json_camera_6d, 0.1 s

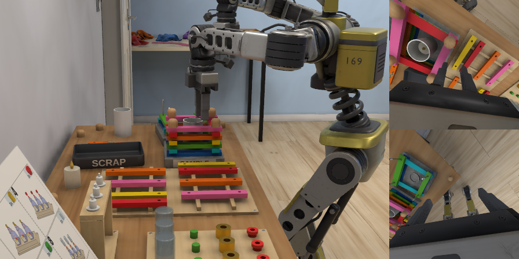R 107 -254 1835, -1 96 28, 50 -24 83, 110. L 20 -43 1428, -1 96 28, 34 27 -90, 32. Base. Camera 509, 1 -96 -28
{"right": {"position": [0.107, -0.254, 1.835], "rotation": [-0.867, -0.145, 0.477, 0.498, -0.236, 0.834], "gripper": 0.110}, "left": {"position": [0.020, -0.043, 1.428], "rotation": [0.940, -0.088, 0.330, 0.341, 0.267, -0.901], "gripper": 0.032}, "base": [0.000, 0.000, 0.000]}

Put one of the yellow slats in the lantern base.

{"right": {"position": [0.107, -0.254, 1.835], "rotation": [-0.867, -0.146, 0.477, 0.498, -0.237, 0.834], "gripper": 0.110}, "left": {"position": [0.019, -0.004, 1.415], "rotation": [0.984, -0.043, 0.176, 0.181, 0.273, -0.945], "gripper": 0.032}, "base": [0.000, 0.000, 0.000]}
